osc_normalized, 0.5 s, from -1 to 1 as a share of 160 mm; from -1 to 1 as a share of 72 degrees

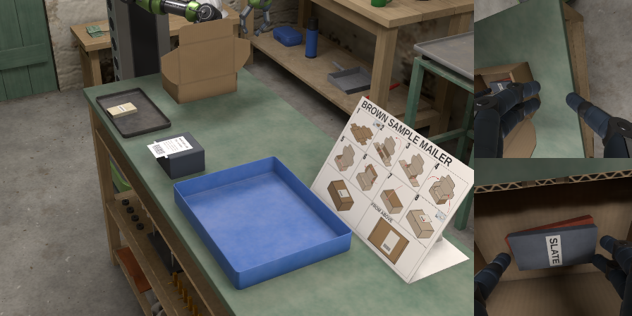R 552 -9 889, 16 3 -99, 1 100 3, 102, tips 0 -60 146, 12 63 147, -12 54 146. L 487 243 1014, 7 -34 -94, 32 90 -30, 30, tips 0 24 146, 12 -23 146, -12 -23 147. Base. Camera 2447 -839 1878, -75 39 -54, 46 89 0

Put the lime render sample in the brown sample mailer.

[0.000, 0.000, 0.000, 0.000, 0.000, 0.000, -0.88, 0.000, 0.000, 0.000, 0.000, -0.026, 0.001, 0.000, 0.008, 0.008, 0.000, 0.000, 0.000, 0.000, 0.000, 0.000, 0.52, 0.000, 0.000, 0.000, 0.000, 0.000, 0.000, 0.000, 0.000, 0.000, 0.000, 0.000, 0.000]
